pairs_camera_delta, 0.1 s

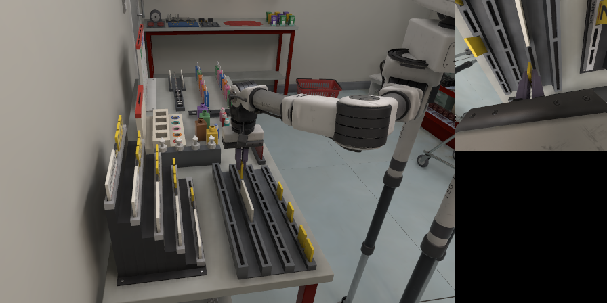R 40 40 1032, -2 85 52, -98 7 -16, 5. Base. Camera 656, 3 -86 -52

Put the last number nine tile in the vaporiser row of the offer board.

position x=-65 y=+9 z=-25 rotation rx=-0.2 ry=-0.2 rz=+0.3 grip=-5 | base forward=+0 left=+0 turn_left=+0.0
